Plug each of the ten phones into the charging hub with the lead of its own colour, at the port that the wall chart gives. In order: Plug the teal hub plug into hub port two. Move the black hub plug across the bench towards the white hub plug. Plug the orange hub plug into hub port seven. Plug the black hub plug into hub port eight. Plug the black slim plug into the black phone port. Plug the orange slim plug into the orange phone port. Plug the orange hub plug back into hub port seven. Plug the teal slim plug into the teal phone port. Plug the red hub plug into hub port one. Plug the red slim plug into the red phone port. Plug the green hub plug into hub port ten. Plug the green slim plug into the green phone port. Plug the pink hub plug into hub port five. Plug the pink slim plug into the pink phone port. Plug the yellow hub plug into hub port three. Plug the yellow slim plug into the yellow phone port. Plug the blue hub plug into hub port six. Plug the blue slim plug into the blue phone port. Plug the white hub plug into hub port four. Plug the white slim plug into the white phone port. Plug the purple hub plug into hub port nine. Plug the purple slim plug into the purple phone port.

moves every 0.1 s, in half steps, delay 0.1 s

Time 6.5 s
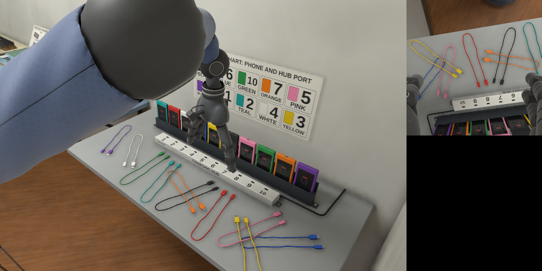C533 R510634431499600500440499580152t500408677i515590678m485590678e488522326

R497496501
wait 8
Rt500501500i500499500m500499500
R496494500t500509500i500491500m500491500
R496490500t500512500i500488500m500488500
Rt500511499i500489499m500489499
Rt500508499i500490499m500490499
Rt500507500i500489500m500489500
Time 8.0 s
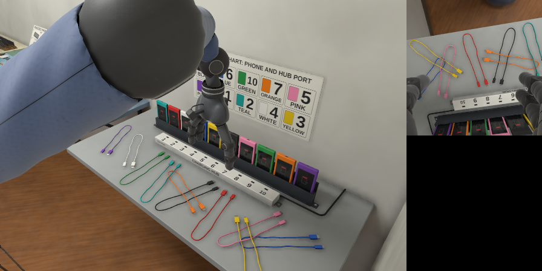C533 R510633431499600500440499580136t500420677i515578678m485578678e487522326

Rt500506500i500488500m500488500
Rt500506500i500488500m500488500
Rt500507500i500488500m500488500
R495494502t500508500i500488500m500488500
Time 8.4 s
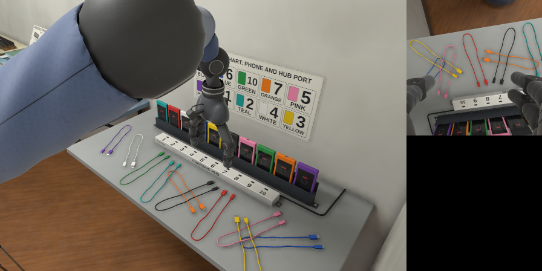C533 R510633431499600500440499580114t500428677i515565678m485565678e487522326

Rt500508500i500488500m500488500
R495494502t500509500i500488499m500488499
Rt500509500i500488493m500488493
Rt500510500i500488488m500488488
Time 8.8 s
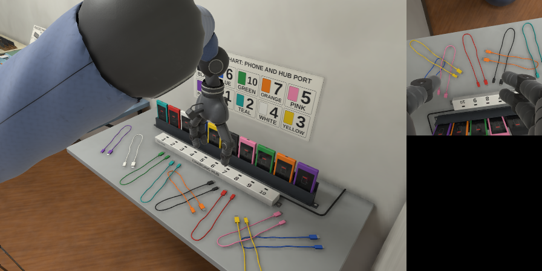C533 R510632431499600500440499580090t500437677i515550678m485550678e487522326

Rt500510500i500487484m500487484
Rt500510498i500489488m500489488
R496496500t500512491i500490494m500490494
R496490500t500512486i500491498m500491498e502496501
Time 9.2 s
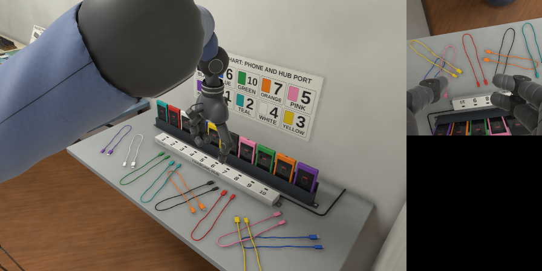C533 R510632431499600500440499580061t500449676i515533662m485533662e487522326

R497480501t500512485i500489500m500489500e502486501
R497468501t500511490i500495500m500495500e503476502
R496460500t500508495i500495500m500495500e503468502
R496450500t500507499i500497500m500497500e502462501
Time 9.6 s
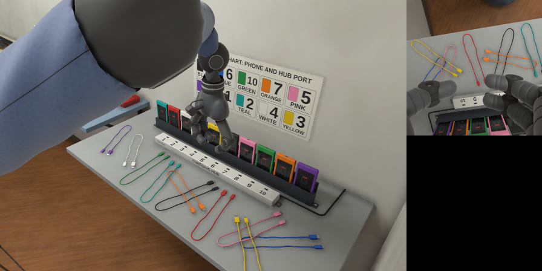C533 R510629431499600500440499580035t500465660i515523660m485523660e487518326

R496446500t500505500e502460501
R496448503t500505500e502460501
R496452503t500506500e503462502
R497456501t500506500e503462502
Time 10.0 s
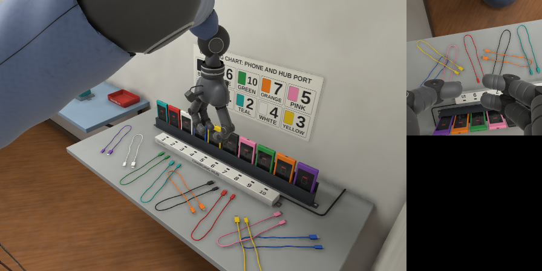C533 R510618431499600500440499580024t500473659i515520660m485520660e487509326

R497456501t500502499i500498499m500498499e503462502
R496456500t500504497i500496498m500496498e503462502
R496454500t500507496i500493497m500493497e503462502
R496452500t500501501i500501501m500501501e503462502
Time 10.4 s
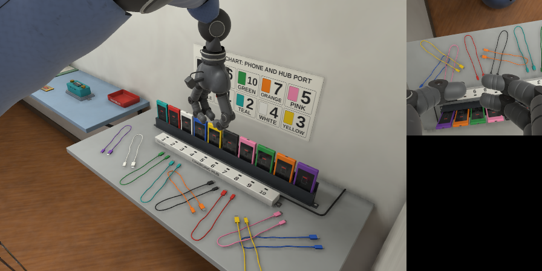C533 R510610431499600500440499580018t500478658i515518660m485518660e487500326

R497454501e503462502
R497456501e503462502
R497454501e503462502
R495454502i500501500m500501500e503462502
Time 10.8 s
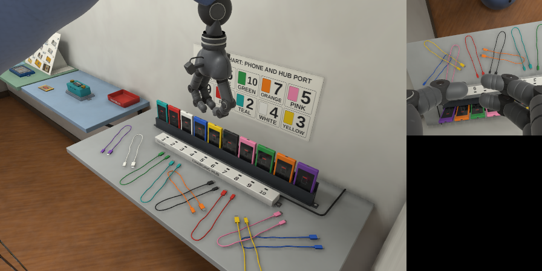C533 R510601431499600500440499580016t500479659i515519660m485519660e487491326

R495454502e503462502
R496456500e503462502
R497454501e503462502
R497456501e503462502
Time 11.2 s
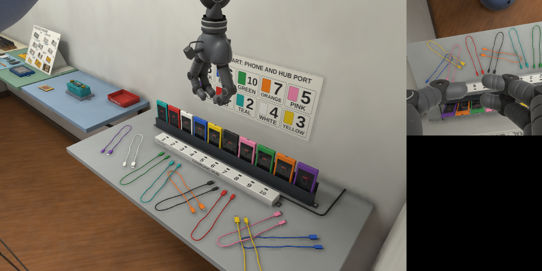C533 R510591431499600500440499580018t500479659i515519660m485519660e487482326

R496454500e503462502
R496454500e504462500
R496452500e503460502
R496456500e503462502
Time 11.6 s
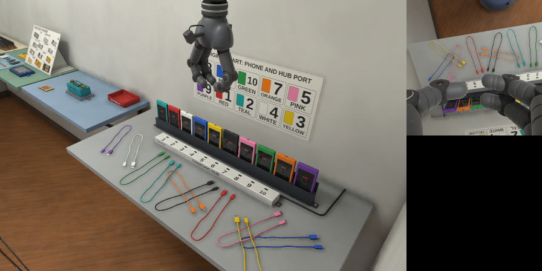C533 R510582431499600500440499580018t500479659i515519660m485519660e487473326

R495464502e505466503
R496476503e505478503
R497486501e505492503
hold
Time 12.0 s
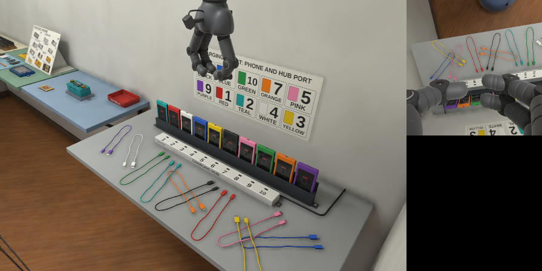C533 R509575431499600500440499580018t500479659i515519660m485519660e487465326

hold
hold
hold
B501501500
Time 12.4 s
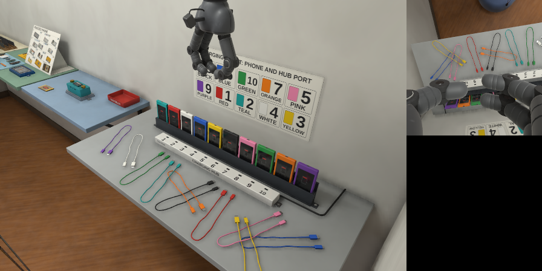C533 R510575431499600500440499580018t500479659i515519660m485519660e487465326

B506504502
B514510506
B523516510
B531521513
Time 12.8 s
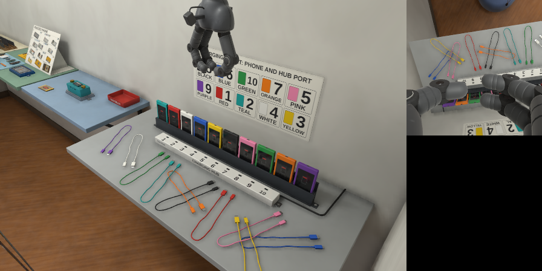C533 R510575436499600500439499579018t500479659i515519660m485519660e489465331

B538526515
B542529517
B543530518
B543530518
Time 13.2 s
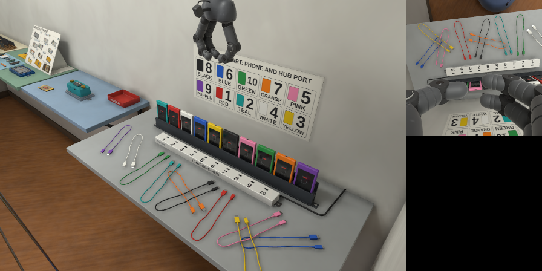C533 R513576465499600500435500576018t500479659i515519660m485519660e496465356

B541528517
B537525516
B530521513
B523516510
